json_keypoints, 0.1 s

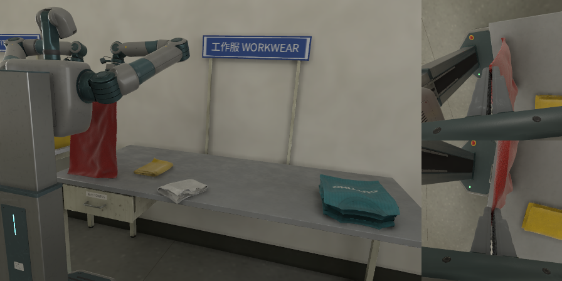R 379 -58 1237, -25 0 -97, 97 0 -25, 4. L 379 197 1235, -25 0 -97, 97 -1 -25, 4. Base. Camera -934 -965 1375, 94 26 -22, 28 -96 5
{"right": {"points": [408.7, -58.1, 1352.8, 367.4, -57.6, 1239.5, 390.6, -57.6, 1233.6]}, "left": {"points": [409.2, 197.1, 1351.1, 390.9, 197.2, 1231.9, 367.8, 197.4, 1237.8]}, "base": [0.0, 0.0, 0.000]}

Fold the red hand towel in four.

{"right": {"points": [442.9, -58.5, 1339.6, 405.3, -57.8, 1225.2, 424.7, -58.0, 1220.6]}, "left": {"points": [443.3, 198.2, 1337.8, 425.1, 198.1, 1218.7, 405.6, 198.1, 1223.4]}, "base": [-0.1, 0.1, 0.000]}
